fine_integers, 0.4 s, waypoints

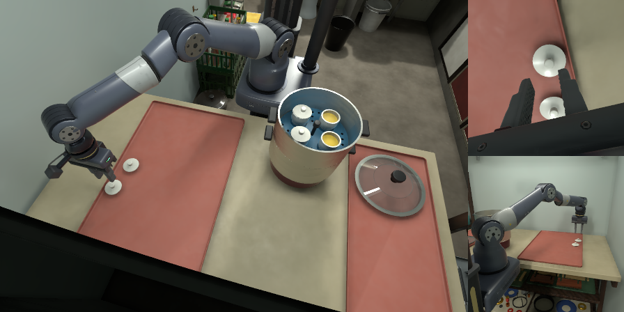R 618 -381 86, 7 1 -100, 0 -100 -1, 32. Base. Camera 835 60 738, -50 -12 -86, -25 97 1
61828,-38052,8626,-31320,-52,-1136,3154,0,0,0

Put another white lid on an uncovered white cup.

62135,-38542,7702,-31427,-36,-1308,3154,-8,6,1
